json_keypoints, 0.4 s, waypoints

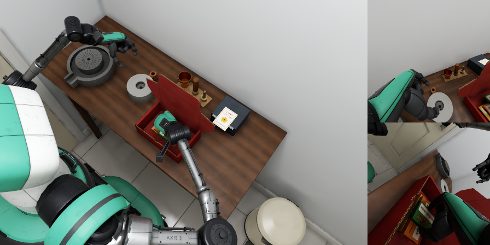R 444 -72 878, 37 0 -93, -1 100 0, 30, tips 15 15 124, 15 76 125, 7 45 63, -10 43 56, -22 42 51. L 515 183 1042, 0 -42 -91, -100 0 0, 39, tips 15 -9 125, 15 -84 126, 6 -43 74, -10 -40 66, -21 -39 59. Base. Camera 121 -411 1882, 34 28 -90, 63 -78 0
{"right": {"points": [399.3, -72.2, 989.5, 444.3, -97.2, 878.2, 443.6, -46.8, 878.0], "thumb": [15.0, 14.9, 124.5], "index": [15.3, 76.1, 125.2], "middle": [6.6, 44.6, 63.0], "ring": [-10.1, 42.5, 55.9], "little": [-22.0, 41.6, 50.8]}, "left": {"points": [515.5, 234.3, 1150.9, 485.6, 183.4, 1042.3, 544.9, 183.3, 1042.2], "thumb": [15.1, -9.4, 124.7], "index": [15.2, -84.0, 125.8], "middle": [6.3, -43.5, 74.0], "ring": [-9.9, -40.0, 65.9], "little": [-21.3, -39.1, 59.4]}, "base": [0.0, 0.0, 0.000]}

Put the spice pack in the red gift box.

{"right": {"points": [399.5, -73.0, 985.2, 444.3, -99.9, 873.9, 443.6, -46.2, 873.6], "thumb": [15.4, 11.9, 124.6], "index": [15.9, 78.4, 125.5], "middle": [6.6, 44.6, 62.9], "ring": [-10.0, 41.5, 55.9], "little": [-21.4, 41.1, 51.1]}, "left": {"points": [515.9, 234.4, 1150.7, 485.6, 183.5, 1042.1, 545.6, 183.4, 1042.0], "index": [15.3, -84.1, 125.7], "middle": [6.3, -43.6, 73.3], "ring": [-9.9, -40.0, 66.0], "little": [-21.0, -39.1, 59.5]}, "base": [-0.1, 0.1, 0.000]}
